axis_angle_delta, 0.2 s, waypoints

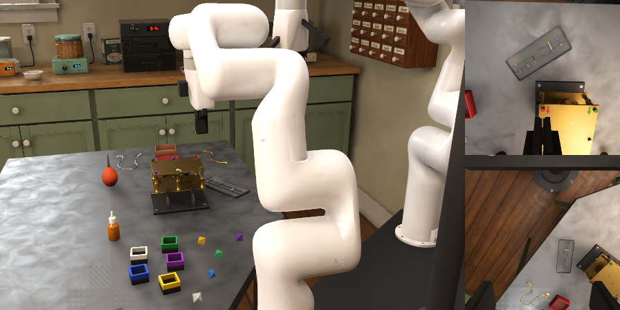R 372 -124 338, 0 0 -100, 0 100 0, 89. L 543 24 197, -1 -1 -100, -82 57 0, 1. Camera -314 905 561, 61 -71 -35, -76 -65 -1

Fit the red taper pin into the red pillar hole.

right position: 0.0 0.0 0.0
left position: 0.3 0.4 -0.2; rotation: 0.45 -0.28 -0.85 1.3; gripper: 0.0
